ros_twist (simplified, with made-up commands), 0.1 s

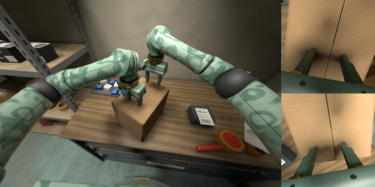R 531 -39 261, 1 0 -100, 48 88 0, 55. L 423 51 232, 13 -8 -99, -53 -85 0, 55. Base. Head 3 45. Camera 127 6 577, 71 4 -71, 5 -100 0

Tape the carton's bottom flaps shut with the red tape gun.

right_twist: {linear: {x: -0.148, y: -0.225, z: -0.017}, angular: {x: 0.07, y: -0.02, z: -0.24}}
right_gripper: {position: 0.055}
left_twist: {linear: {x: 0.000, y: 0.000, z: 0.000}, angular: {x: 0.00, y: 0.00, z: 0.00}}
left_gripper: {position: 0.055}
cmd_vel: {linear: {x: 0.000, y: 0.000}, angular: {z: 0.00}}
head: {pan: 0.00, tilt: 0.00}
